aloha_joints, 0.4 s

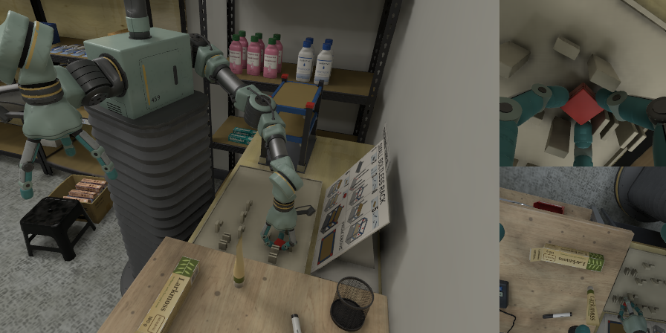R joints 138 82 -105 119 -134 155 64, 308 -439 417, 0 0 -100, 0 100 0, 142, tips 0 -82 147, 71 41 147, -71 41 147. L joints 72 -7 -98 38 -122 85 9, 586 -42 31, 1 -2 -100, 97 -25 1, 29, tips 0 22 146, 20 -11 146, -20 -11 146. Torso joints 499. Base. Camera 871 -665 781, -45 69 -57, 83 56 3
[1.249, -0.131, -1.703, 0.655, -2.122, 1.475, 0.150, 0.21, 0.000, 0.022, 0.146, 0.020, -0.011, 0.146, -0.020, -0.011, 0.146, 2.412, 1.437, -1.830, 2.069, -2.332, 2.705, 1.125, 1.00, 0.000, -0.082, 0.147, 0.071, 0.041, 0.147, -0.071, 0.041, 0.147, 0.499, 0.000, 0.000, 0.000]

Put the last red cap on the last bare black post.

[1.394, 0.060, -1.678, 0.931, -2.117, 1.626, 0.137, 0.11, 0.000, 0.016, 0.143, 0.010, -0.007, 0.142, -0.010, -0.006, 0.142, 2.412, 1.435, -1.830, 2.070, -2.331, 2.705, 1.126, 1.00, 0.000, -0.082, 0.147, 0.071, 0.041, 0.147, -0.071, 0.041, 0.147, 0.499, 0.000, 0.000, 0.000]
